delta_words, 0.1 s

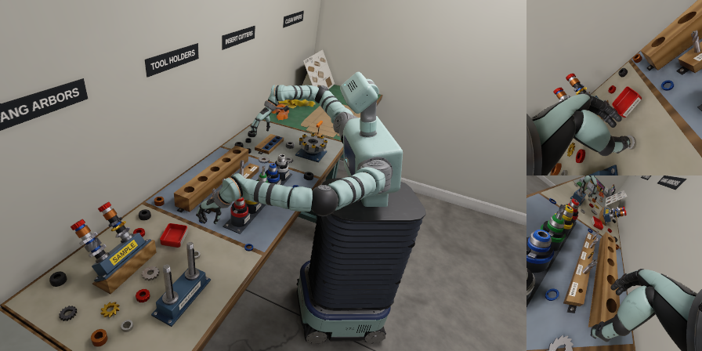R 37 799 1636, 1 100 -1, -84 0 -54, 62, tips 13 2 105, 20 77 105, 6 77 105. L -143 860 1007, 0 100 0, 98 0 -22, 26, tips 13 -20 104, 20 -58 106, 5 -59 105. Base. Camera 1002, 3 55 84, 100 -6 0

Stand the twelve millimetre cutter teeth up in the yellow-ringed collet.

R left 1 down 1 away 14 tipleft 1 open 1t500499500i500501500m500500500 L right 0 open 1t500500500i500500500m500500500
